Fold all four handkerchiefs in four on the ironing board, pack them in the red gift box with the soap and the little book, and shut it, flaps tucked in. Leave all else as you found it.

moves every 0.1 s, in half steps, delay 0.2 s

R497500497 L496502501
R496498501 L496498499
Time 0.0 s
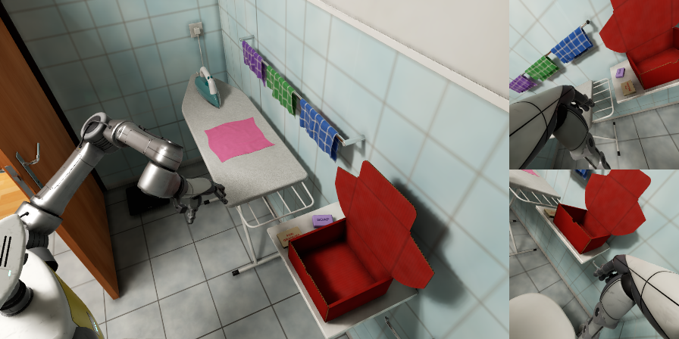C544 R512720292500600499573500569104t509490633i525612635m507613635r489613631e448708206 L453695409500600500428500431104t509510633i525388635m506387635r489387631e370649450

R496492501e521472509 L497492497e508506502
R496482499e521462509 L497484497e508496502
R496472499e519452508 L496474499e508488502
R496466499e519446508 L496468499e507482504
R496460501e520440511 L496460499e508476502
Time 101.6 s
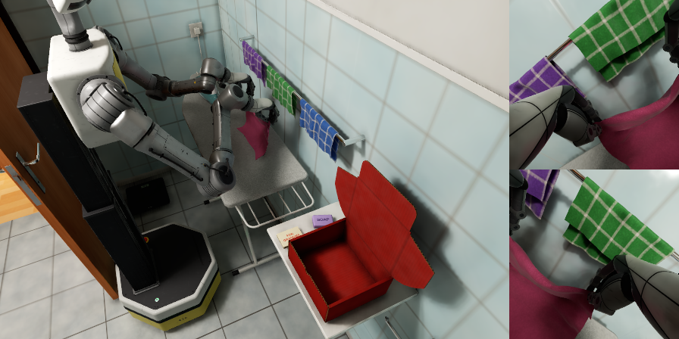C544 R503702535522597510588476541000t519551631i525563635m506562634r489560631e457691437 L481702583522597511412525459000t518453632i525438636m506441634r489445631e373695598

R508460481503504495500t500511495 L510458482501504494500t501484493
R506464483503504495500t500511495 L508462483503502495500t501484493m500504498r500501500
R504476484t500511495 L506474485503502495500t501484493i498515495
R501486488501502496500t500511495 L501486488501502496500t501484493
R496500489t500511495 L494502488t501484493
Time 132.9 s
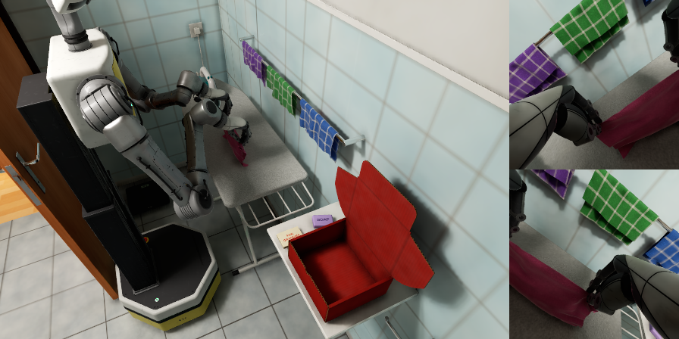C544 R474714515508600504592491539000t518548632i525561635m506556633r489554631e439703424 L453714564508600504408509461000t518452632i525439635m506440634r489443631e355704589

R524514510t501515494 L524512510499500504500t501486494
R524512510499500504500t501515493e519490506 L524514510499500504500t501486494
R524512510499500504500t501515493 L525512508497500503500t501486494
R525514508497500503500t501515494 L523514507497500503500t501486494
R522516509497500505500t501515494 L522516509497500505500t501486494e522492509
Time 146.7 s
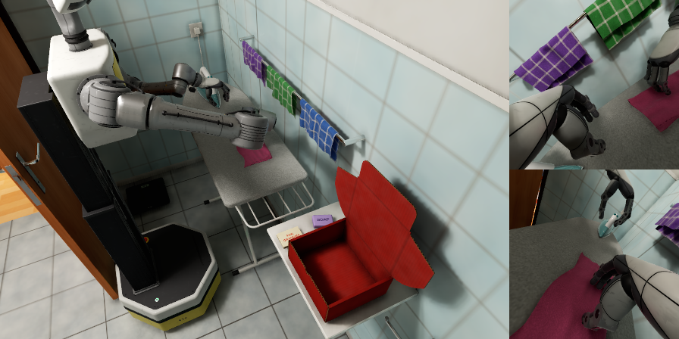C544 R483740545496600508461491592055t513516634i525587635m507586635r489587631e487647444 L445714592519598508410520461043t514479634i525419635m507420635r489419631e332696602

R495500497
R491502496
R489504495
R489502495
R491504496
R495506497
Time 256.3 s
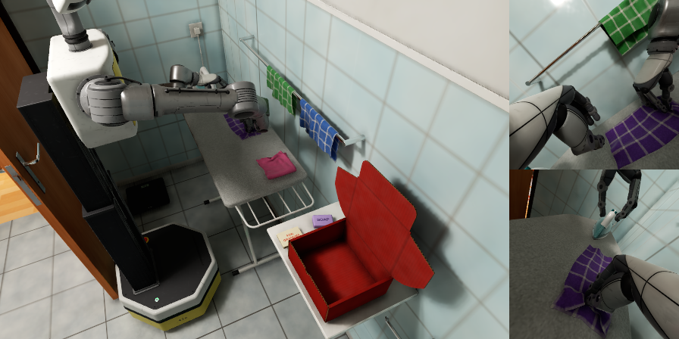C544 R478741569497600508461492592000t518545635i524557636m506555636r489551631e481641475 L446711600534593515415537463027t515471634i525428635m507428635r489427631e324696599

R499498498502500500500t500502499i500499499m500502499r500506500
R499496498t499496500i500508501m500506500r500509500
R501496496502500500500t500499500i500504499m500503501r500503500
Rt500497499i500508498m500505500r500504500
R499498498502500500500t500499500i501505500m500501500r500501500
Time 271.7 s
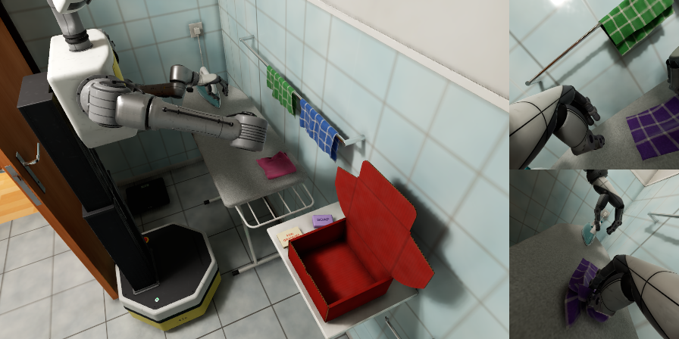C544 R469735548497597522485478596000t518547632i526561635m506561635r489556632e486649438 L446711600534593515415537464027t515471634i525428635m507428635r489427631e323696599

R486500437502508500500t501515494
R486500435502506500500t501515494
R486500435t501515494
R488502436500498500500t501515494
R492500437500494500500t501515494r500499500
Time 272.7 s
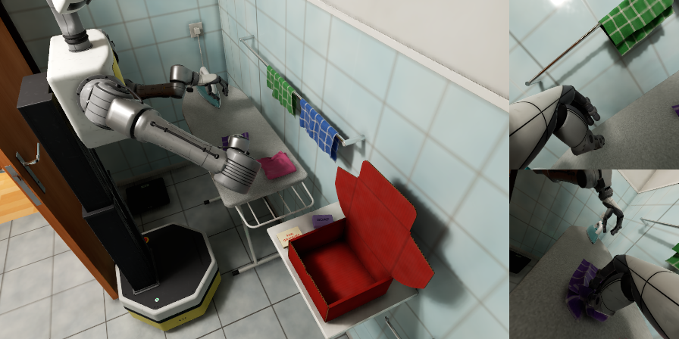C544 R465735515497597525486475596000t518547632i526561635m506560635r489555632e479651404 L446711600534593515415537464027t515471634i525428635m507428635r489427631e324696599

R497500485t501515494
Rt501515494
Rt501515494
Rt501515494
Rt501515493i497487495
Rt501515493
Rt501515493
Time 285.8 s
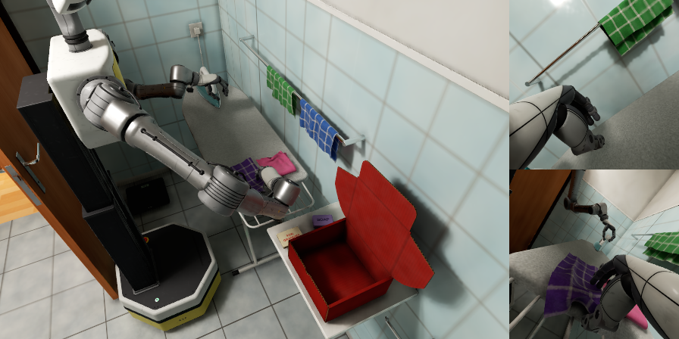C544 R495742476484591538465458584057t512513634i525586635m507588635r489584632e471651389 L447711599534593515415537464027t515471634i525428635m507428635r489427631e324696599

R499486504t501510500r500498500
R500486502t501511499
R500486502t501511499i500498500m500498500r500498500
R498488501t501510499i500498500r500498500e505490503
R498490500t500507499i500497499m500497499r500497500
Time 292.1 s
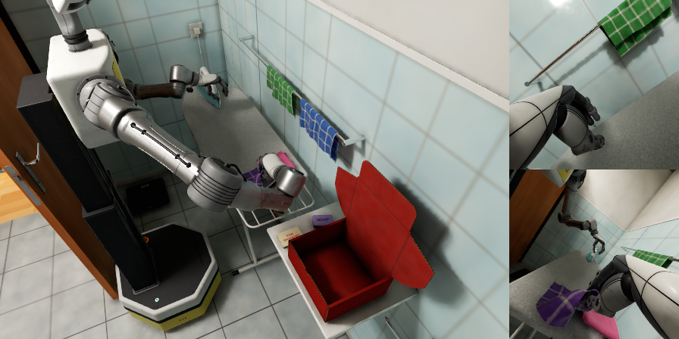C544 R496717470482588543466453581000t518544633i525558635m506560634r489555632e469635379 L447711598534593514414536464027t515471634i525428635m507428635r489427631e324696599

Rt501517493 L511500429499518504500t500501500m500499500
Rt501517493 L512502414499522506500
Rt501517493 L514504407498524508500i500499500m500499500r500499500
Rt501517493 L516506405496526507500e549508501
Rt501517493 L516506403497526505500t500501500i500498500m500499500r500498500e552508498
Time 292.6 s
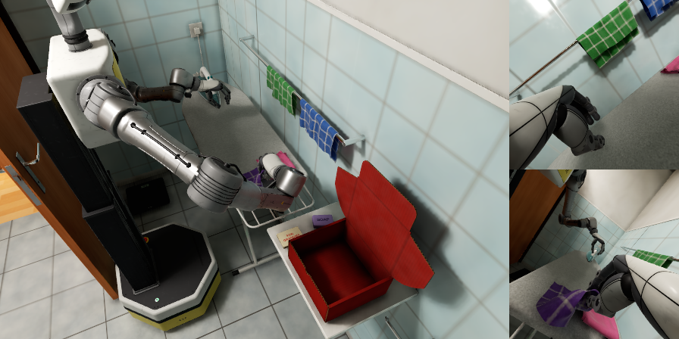C544 R496718470482588543466453581000t518544633i525558635m506560634r489555632e469635379 L450712578531595508408532479029t515472634i525427635m507427635r489426631e331699597

Rt501517493 L516508405497526505500i501500500r500499500
Rt501517493 L516510405496526507500t500502500i500498500m500498500r500498500
Rt501517493 L516510405496526507500t500501500i500500499m499500500r501500500
Rt501517493 L515510407499526506500t500502500i500498500m500498500r500499500
Rt501517493 L515512407501524506500t500501500i500499500m500499500
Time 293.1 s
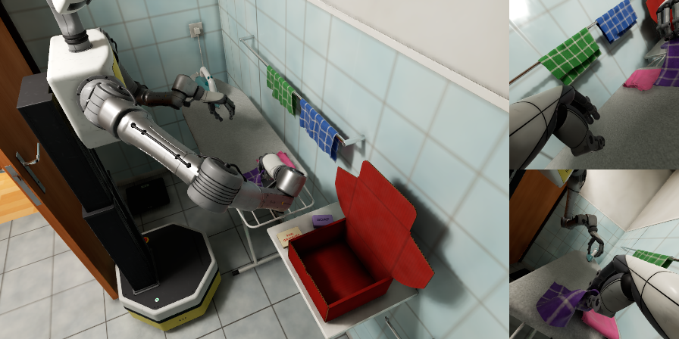C544 R496718470482588543466453581000t518544633i525558635m506560634r489555632e469635379 L455714553526596500404526501033t515474634i525425635m507425635r489424631e345702594

Rt501517493 L516516405501524506500t500502500i500498501r500498500
Rt501517493 L516518405501524506500t500501500i500499500r500499500e563506478
Rt501517493 L517520408501524506500t500501500i500499500m500499500r500499500
Rt501517493 L517522409501524506500
Rt501517493 L517524409499526506500t500501500i500499500m500499500r500499500
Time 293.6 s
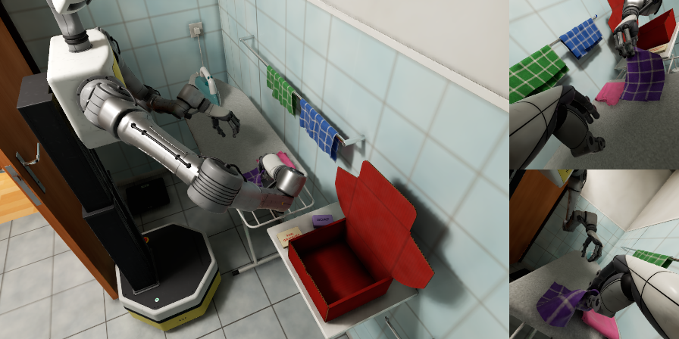C544 R497718470482588543466453581000t518544633i525558635m506560634r489555632e469635379 L460719527520598496405520522036t514475634i525423635m507424635r489423632e361705587

Rt501517493 L515526407499526504500
Rt501517493 L515528407501524504500t500501500i500499500m500499500r500499500
Rt501517493 L517530411501522506500
Rt501517493 L516528422501520504500t500501500m500499500
Rt501517493 L513524435499518504500
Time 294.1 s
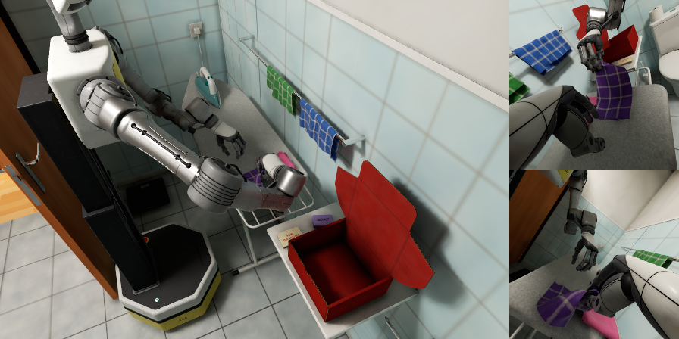C544 R497718470482588543466453581000t518544633i525558635m506560634r489555632e469635379 L465728500513599494412514545038t514476634i525422635m507422635r489421632e376705576

Rt501517493 L507516454500514502500
Rt501517493 L502508474498508501500
Rt501517493 L501502488
Rt501517493
Rt501517493
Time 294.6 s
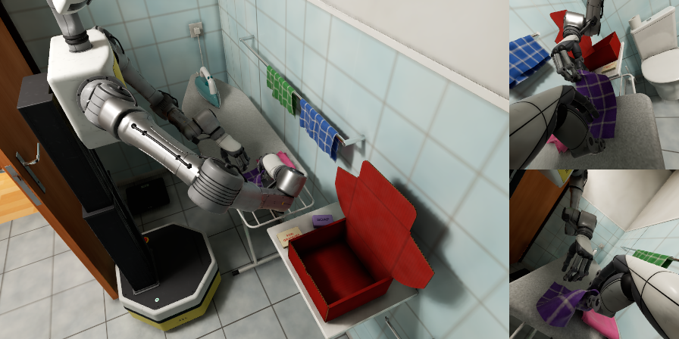C544 R496718470482588543466453581000t518544633i525558635m506560634r489555632e469635379 L467731491510599493416512552039t514477634i525422635m507422636r489421632e382704571

Rt501517493
Rt501517493
Rt501517493
Rt501517493
Rt501517493
Rt501517493
Rt501517493 L497500505
Rt501517493
Rt501517493
Rt501517493
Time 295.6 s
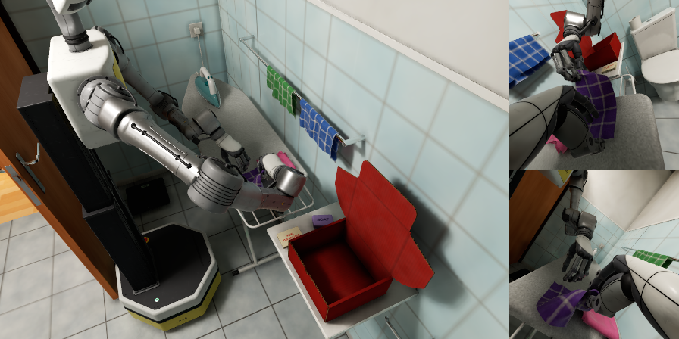C544 R497718470482588543466453581000t518544633i525558635m506560634r489555632e469635379 L467732492510599493416513552039t514477634i525422635m507422636r489421632e382704571

Rt501517493
Rt501517493 L498500500
Rt501517493 L501504496
Rt501517493 L504510491502502500500
Rt501517493 L509516488
Rt501517493 L512520484502500500500
Rt501517493 L512522482e516496483
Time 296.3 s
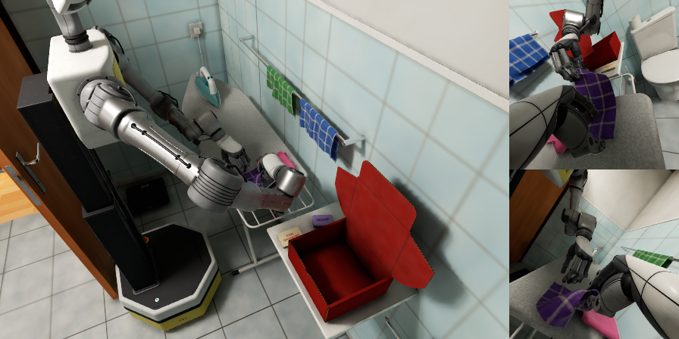C544 R496718470482588543466453581000t518544633i525558635m506560634r489555632e469635379 L468733490510599493416512553039t514477634i525422635m507422636r489421632e383704570

Rt501517493 L510520484502500500500
Rt501517493 L509516486
Rt501517493 L507512489
Rt501517493 L503508495500500500500
Rt501517493 L498500500
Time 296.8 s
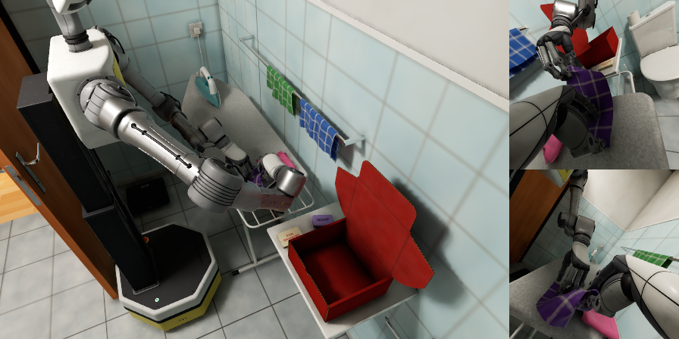C544 R497718470482588543466453581000t518544633i525558635m506560634r489555632e469635379 L472739486509599495416510553039t514477634i525422635m507422636r489421632e386704565

Rt501517493
Rt501517493
Rt501517493 L498500501
Rt501517493 L498506500
Rt501517493 L498512500
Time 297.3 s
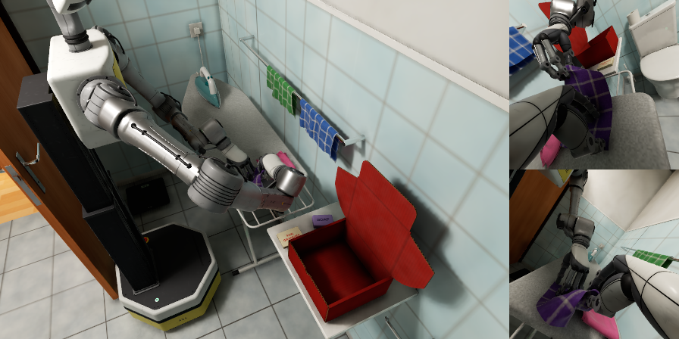C544 R496718470482588543466453581000t518544633i525558635m506560634r489555632e469635379 L472740486509599495416510553039t514477634i525422635m507422636r489421632e386704565

Rt501517493 L498514500
Rt501517493 L498514501
Rt501517493 L498512501
Rt501517493 L498508501
Rt501517493 Lt500501500
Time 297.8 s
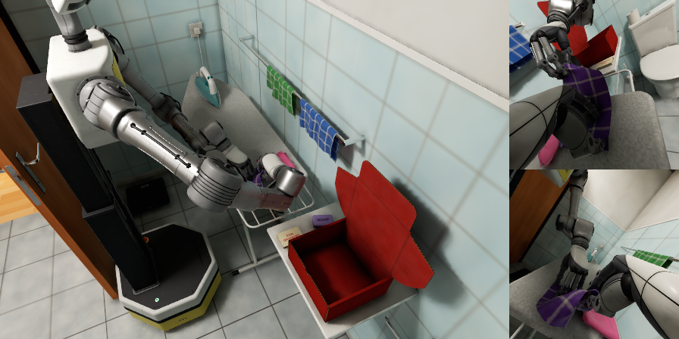C544 R496717470482588543466453581000t518544633i525558635m506560634r489555632e469635379 L472741486509599495416510553039t514477634i525422635m507422636r489421632e386704565

Rt501517493 L498506501
Rt501517493 L498504501
Rt501517493
Rt501517493
Rt501517493 Lt500499501i500501500m500501500r500501500
Rt501517493 Lt500498500i500502500r500504500
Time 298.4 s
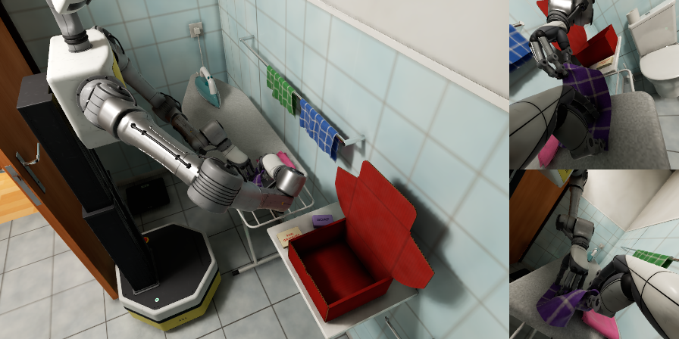C544 R496717470482588543466453581000t518544633i525558635m506560634r489555632e469635379 L472741486509600495416510553039t514477634i525422635m507422636r489421632e386704565

Rt501517493 Lt500492499i499505499m500503499r500506500
Rt501517493 L498506500t501484497i499509499m500505499r500506500
Rt501517493 Lt502478495i499511498m500507498
Rt501517493 L500502500t501483496i500509498m500506499r500503500
Rt501517493 L498500501t498510503i501496501m500498501r500497500
Rt501517493 L498500501i501491502m500496502
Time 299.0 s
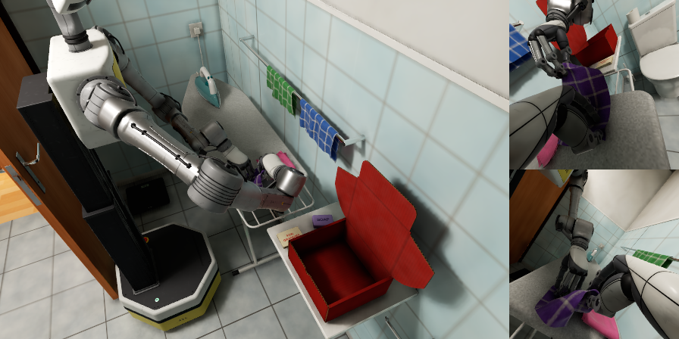C544 R497718470482588543466453581000t518544633i525558635m506560634r489555632e469635379 L473742485509599495416510553008t518457630i524435633m507430634r489429632e386704564

Rt501517493 L498504500t498512503i501494502m500498501r500498500
Rt501517493 L498508501t498510502m500501500
Rt501517493 Lt499507502i500502500m500502500r500503500
Rt501517493 L498508501t499502501m500501500r500505500
Rt501517493 L498506501t500497500i499504499m500502499r500505500
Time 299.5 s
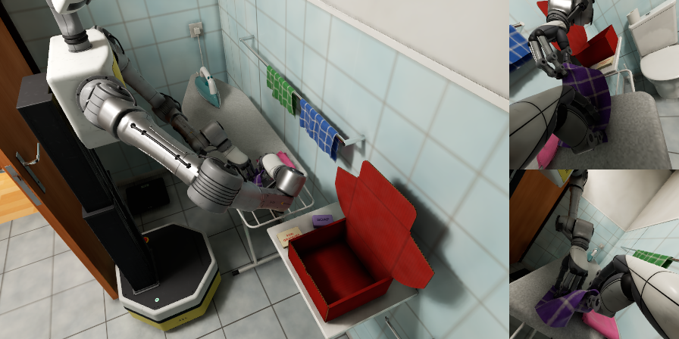C544 R496717470482588543466453581000t518544633i525558635m506560634r489555632e469635379 L473741485509599495416511553021t516464633i525428636m507427635r489427632e386704564

Rt501517493 Lt500492498i499506498m500503499r500504500
Rt501517493 Lt500490497i499507498m500503499
Rt501517493 Lt501486496i499507498m500504499
Rt501517493 Lt500489497i500506499m500504499r500501500
Rt501517493 L498502500t500492498i500505499m500504499r500502500
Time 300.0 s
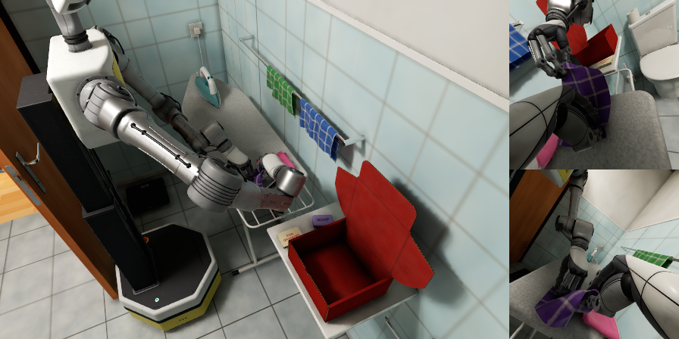C544 R497718470482588543466453581000t518544633i525558635m506560634r489555632e469635379 L473742485509599495416510553002t518452630i524437633m507432634r489433632e386704564

Rt501517493 L498504501t499495498r500503500
Rt501517493 Lt499498500i500503500r500503500
Rt501517493 Lt498502501i500501500m500500501
Rt501517493 L498506501t498504502i500500501
Rt501517493 Lt498505502i500499501r500501500
Rt501517493 L498506501t498507502i500498501m500499501r500500499
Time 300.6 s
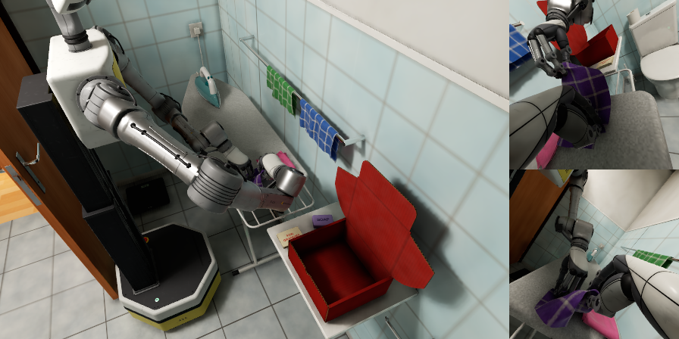C544 R496717470482588543466453581000t518544633i525558635m506560634r489555632e469635379 L473742485509599494416511553000t518453631i524438634m507435634r489437632e386704564

Rt501517493 Lt498511503i501497501r500498500
Rt501517493 L498506501t498507503m500498501r500499500
Rt501517493 Lt499502501i500499500m500499500r500502500
Rt501517493 Lt499497499i499503499m500501499
Rt501517493 Lt500492497i499506498m500503499
Rt501517493 L498504501t500490496i499507498m500504499
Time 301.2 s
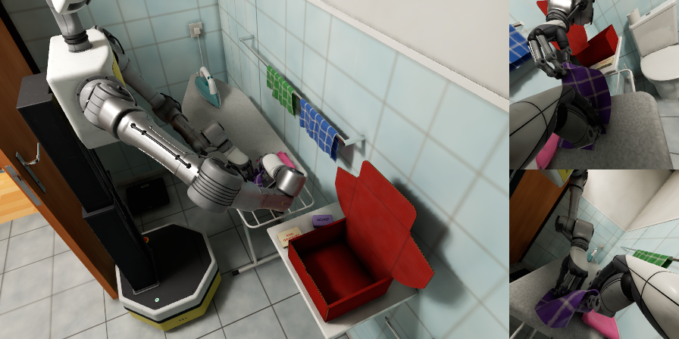C544 R496717470482588543466453581000t518544633i525558635m506560634r489555632e469635379 L473742485509599495416511553001t518453631i524438634m507435634r489438631e386704564

Rt501517493 Lt500490496
Rt501517493 Lt500490496i499508498
Rt501517493 L498504501t500489496
Rt501517493 Lt500489495m500502499r500501500
Rt501517493 Lt500488495i499508497m500503499
Rt501517493 L500504502t500488495r500501500
Rt501517493 Lt500488495
Rt501517493 Lt500488495
Rt501517493 L498506501t500488495
Rt501517493 Lt500488495
Rt501517493 Lt500488495
Rt501517493 L500504502t500488495
Rt501517493 Lt500488495
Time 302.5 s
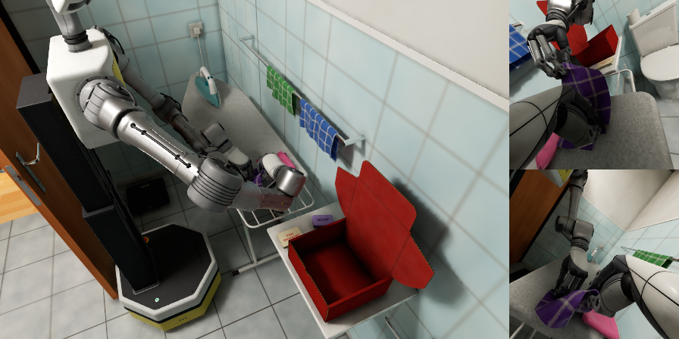C544 R496717470482588543466453581000t518544633i525558635m506560634r489555632e469635379 L474742485509599494416511553000t518453631i524438634m507437634r489439631e387704564

Rt501517493 Lt500488495
Rt501517493 L498506501t500488495
Rt501517493 Lt500488495
Rt501517493 Lt500488495
Rt501517493 Lt500488495
Rt501517493 Lt500488495
Rt501517493 Lt500488495
Rt501517493 Lt500488495
Rt501517493 Lt500488495
Rt501517493 Lt500488495
Rt501517493 Lt500488495
Rt501517493 Lt500488495
Rt501517493 Lt500488495
Rt501517493 Lt500488495
Rt501517493 Lt500488495
Rt501517493 Lt500488495
Rt501517493 L498504501t500488495
Rt501517493 Lt500488495
Rt501517493 L498500501t500488495i499509497
Rt501517493 L495496503500500500500t500488495
R500500502t501517493 L495492505t500488495
R500500502500498502500t501517493 L492486506499500498500t500488495
R498502501t501517493 L492484508499500496500t500488496r500501500
R499506504t501517493 L489484510497498495500t500488496
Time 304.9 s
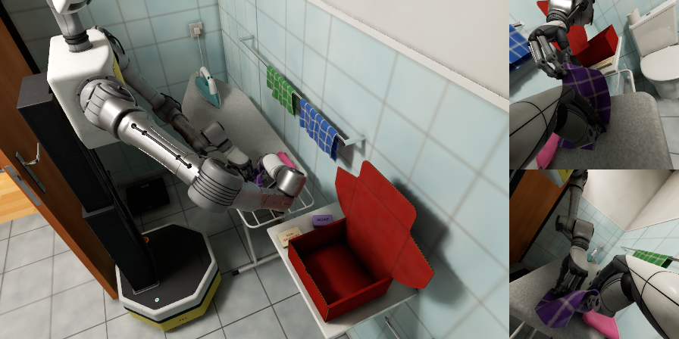C544 R497718470481588543465453581000t518544633i525558635m506560634r489555632e470635379 L473741485510599494416511553000t518452631i524438634m507438633r489439631e386704564

R499512504t501517493 L486486515t500488495
R501518502t501517493 L480488522497500495500t501488495i499511497m500503500r500501500
R501524502t501517493 L477490529497500495500t501488495
R501530504t501517493 L474492533497500495500t501488495i498511496
R501530504t501517493 L476494531497500495500t501487494i498512495m500503499r500502500
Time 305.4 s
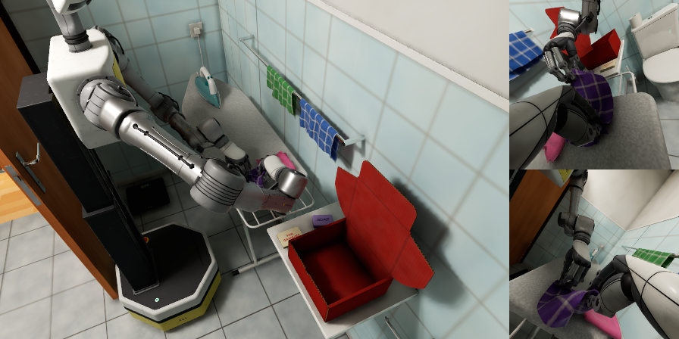C544 R498721470481588543465453581000t518544633i525558635m506560634r489555632e471638381 L470738489514599492416516552000t518451632i525438635m507440633r489441631e380705569

R501522502t501517493 L480496526497500495500t501487494
R500514502t501516494i498490496 L485498519t501487495
Rt500509497i499495498m500498499r500503500 L489500512499500498500t501487495
R498500500t499498501i499503500m500503501r500508500 Lt501487495
R498498500t499493501i500506500m500504501r500509500 L495498503t501487495
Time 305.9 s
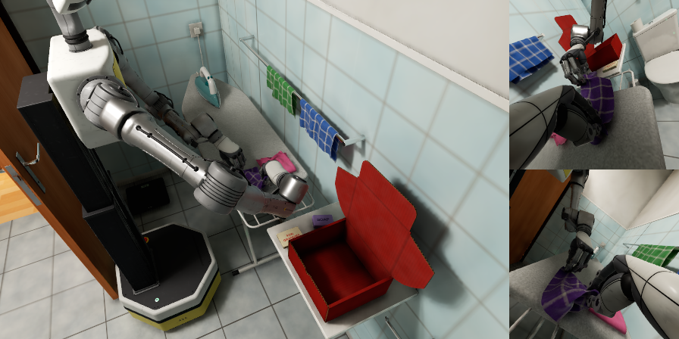C544 R498728471481588543465453581000t518544633i525558635m506560634r489556632e471643384 L466737496517598490417520552000t519450632i525437635m507442633r489443631e374706575

R498500500 L495498505t501487494
R498500500t499492500i500506500m500505500r500505500 Lt501487494
R498498500t499497500i500502500m500502500r500502500 Lt501487494i498514495
Rt499496500i500504500m500505500r500504500 L497498503t501487495
R499498498m500503500 L495498505t501488495
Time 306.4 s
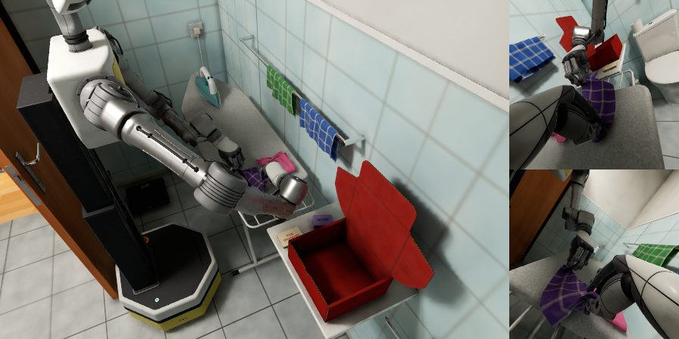C544 R499728470481588543465453581014t516535634i525566635m506566635r489566632e471643384 L465737496518598490417520552000t519450632i526437636m507442633r489443631e373706575

Rt499495500i500506500m500506500r500506500 L495498505t501488494r500501500
R497498497498504500500t500497500i500503500m500502500r500503500 L495498505t501488494m499502500
R495498495498506500500t499495500i500505500m500504500r500505500 L495498505t501488494
R492496492498508500500t500497500i500502500r500502500 L492498506t501487494
R488496489499508498500t499495500i500505500m500505500r500505500 L492500506t501487494
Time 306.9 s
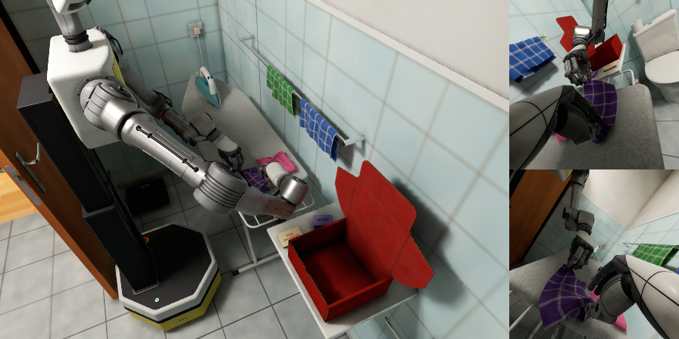C544 R499728469482589543467454582025t515530634i525572635m506571635r489572632e470642383 L464737497517598490417520552000t519450631i526437636m506443633r489444631e372706576

R487496487499508498500t500498500i500502500m500502500r500502500 L492500506t501487494
R486494482498510500500t499495500i500505500m500505500r500505500 L492500506t501487494
R482494481498510500500t500497500i500502500m500503500r500502500 L494498509t501487494
R480494479496508499500t499495500i500505500m500505500r500505500e487482478 L493498511t501487494
R480494479496508499500t500498500i500502500m500502500r500502500e488484481 L492498508t501487494
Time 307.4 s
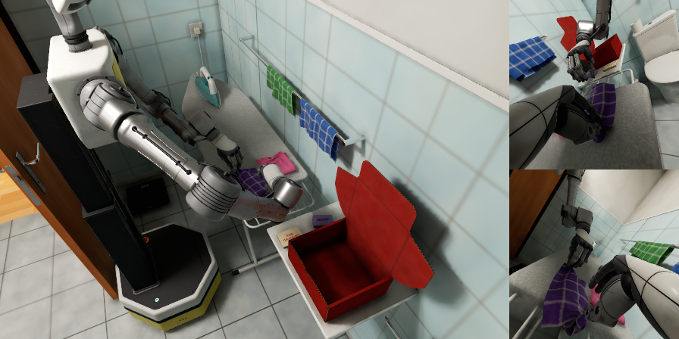C544 R496727466486589542473455585037t514524634i525577635m506577635r489578632e466640376 L463737499518598490417520552000t519449631i526437636m506443633r489444631e371706578

R482494481498506500500t499495500i500505500m500504500r500505500e486486480 L492500508t501487494
R483494484500506500500t500498500i500502500m500502500r500502500 L494500507t501487494
R487494487498504500500t499495500i500505500m500505500r500505500 L494498507t501487494
R490496489498504500500t500498500i500502500m500502500r500502500 Lt501487494
R493498494t499497500i500503500m500503500r500503500 Lt501487494
